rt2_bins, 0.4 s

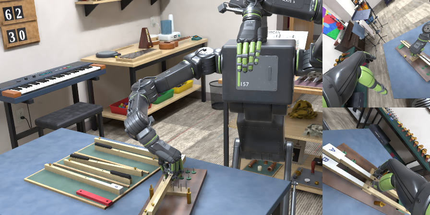R 541 -232 881, -1 0 -100, -8 100 0, 8, tips 15 33 125, 21 56 126, 4 56 124, -10 41 66, -21 39 60. L 427 -3 1251, 0 0 -100, -100 0 0, 96, tips 15 12 123, 21 -106 124, 4 -106 125, -13 -107 122, -28 -104 102. Base. Camera 1752 185 1556, -89 -32 -32, -32 94 -5

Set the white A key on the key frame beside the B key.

0 128 128 123 127 121 130 255 128 128 128 128 128 128 128 128 128 128 128 128 128 128 128 128 128 128 128 128 128 0 128 128 128 128 128 128 128 128 128 128 128 128 128 128 128 128 128 128
